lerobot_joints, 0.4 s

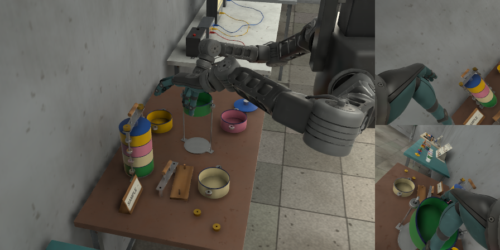R joints 25 46 -23 110 71 -76 -27, 502 -220 246, 1 -1 -100, 51 86 -1, 96, tips 16 -20 119, 22 113 120, 4 112 122, -12 109 121. L joints 131 60 -123 127 -128 43 -117, 550 158 475, 41 -8 -91, -82 40 -41, 96, tips 15 12 123, 21 -106 124, 4 -106 125, -13 -107 122. Torso joints 408. Base. Camera 430 1193 1125, 7 -81 -58, -100 -8 -1
{"right_j1.pos": 24.6, "right_j2.pos": 46.4, "right_j3.pos": -23.2, "right_j4.pos": 110.1, "right_j5.pos": 70.6, "right_j6.pos": -76.2, "right_j7.pos": -26.7, "right_grip.pos": 100, "right_thumb_x.pos": 16.1, "right_thumb_y.pos": -20.4, "right_thumb_z.pos": 119.1, "right_index_x.pos": 21.7, "right_index_y.pos": 112.6, "right_index_z.pos": 119.9, "right_middle_x.pos": 4.3, "right_middle_y.pos": 112.4, "right_middle_z.pos": 122.5, "right_ring_x.pos": -12.0, "right_ring_y.pos": 109.2, "right_ring_z.pos": 121.1, "left_j1.pos": 131.0, "left_j2.pos": 60.0, "left_j3.pos": -122.6, "left_j4.pos": 127.1, "left_j5.pos": -128.1, "left_j6.pos": 42.8, "left_j7.pos": -117.4, "left_grip.pos": 100, "left_thumb_x.pos": 15.0, "left_thumb_y.pos": 12.0, "left_thumb_z.pos": 123.1, "left_index_x.pos": 21.1, "left_index_y.pos": -105.7, "left_index_z.pos": 124.2, "left_middle_x.pos": 4.0, "left_middle_y.pos": -106.2, "left_middle_z.pos": 125.3, "left_ring_x.pos": -12.5, "left_ring_y.pos": -106.9, "left_ring_z.pos": 121.5, "t1.pos": 408.5, "forward.pos": 0.0, "left.pos": 0.0, "turn_left.pos": 0.0}

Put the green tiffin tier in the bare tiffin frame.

{"right_j1.pos": 21.4, "right_j2.pos": 45.5, "right_j3.pos": -24.5, "right_j4.pos": 107.5, "right_j5.pos": 68.7, "right_j6.pos": -71.9, "right_j7.pos": -29.8, "right_grip.pos": 100, "right_thumb_x.pos": 11.2, "right_thumb_y.pos": 9.2, "right_thumb_z.pos": 124.3, "right_index_x.pos": 19.2, "right_index_y.pos": 87.4, "right_index_z.pos": 125.8, "right_middle_x.pos": 4.9, "right_middle_y.pos": 95.0, "right_middle_z.pos": 125.0, "right_ring_x.pos": -9.3, "right_ring_y.pos": 96.9, "right_ring_z.pos": 124.1, "left_j1.pos": 131.0, "left_j2.pos": 60.0, "left_j3.pos": -122.6, "left_j4.pos": 127.0, "left_j5.pos": -128.1, "left_j6.pos": 42.8, "left_j7.pos": -117.4, "left_grip.pos": 100, "left_thumb_x.pos": 15.0, "left_thumb_y.pos": 11.9, "left_thumb_z.pos": 123.1, "left_index_x.pos": 21.1, "left_index_y.pos": -105.6, "left_index_z.pos": 124.2, "left_middle_x.pos": 3.9, "left_middle_y.pos": -106.2, "left_middle_z.pos": 125.3, "left_ring_x.pos": -12.6, "left_ring_y.pos": -106.9, "left_ring_z.pos": 121.5, "t1.pos": 408.5, "forward.pos": 0.0, "left.pos": -0.1, "turn_left.pos": 0.0}
